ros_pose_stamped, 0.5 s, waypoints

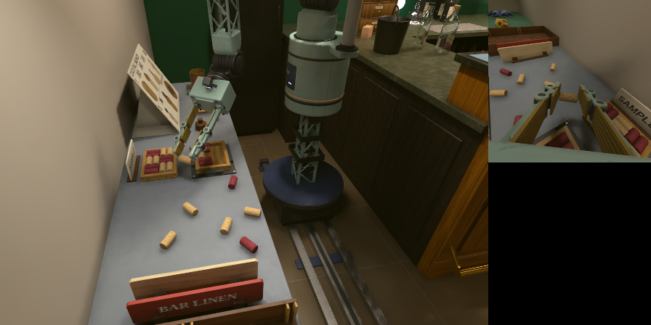R 659 580 126, 51 67 -54, 79 -61 -2, 45. Base. Camera 640 1371 625, -16 -80 -58, -98 20 -1
pose: {position: {x: 0.6594, y: 0.5796, z: 0.1262}, orientation: {x: -0.789, y: -0.383, z: -0.428, w: 0.217}}
gripper: {position: 0.0450}
base: {forward: 0.0000, left: 0.0000, turn_left: 0.000}

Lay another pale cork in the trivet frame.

pose: {position: {x: 0.5798, y: 0.5378, z: 0.1207}, orientation: {x: -0.866, y: -0.145, z: -0.473, w: 0.077}}
gripper: {position: 0.0393}
base: {forward: 0.0001, left: -0.0001, turn_left: 0.000}
